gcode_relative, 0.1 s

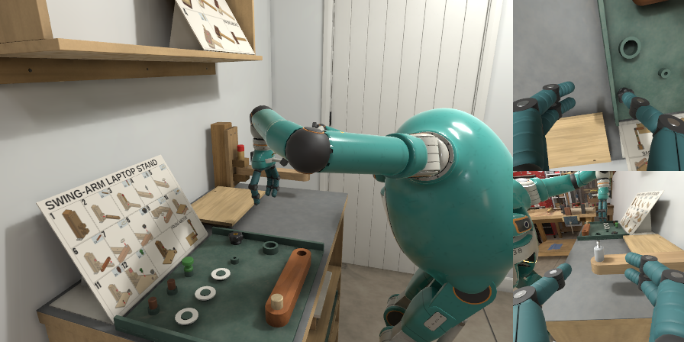R 488 -229 177, -12 98 -17, 99 12 0, 70, tips 0 -44 145, 12 42 147, -12 43 147. L 462 283 148, 0 1 -100, 11 99 1, 61, tips 0 40 146, 12 -39 147, -12 -38 147. Base. Camera 39 1124 510, 45 -85 -29, -89 -46 -3

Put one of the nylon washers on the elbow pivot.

T1 G91 G1 X0.0 Y0.0 Z0.0 A0.0 B0.0 C0.0 S70.1
T2 G91 G1 X-0.4 Y23.0 Z-7.7 A-0.1 B0.0 C4.2 S61.8
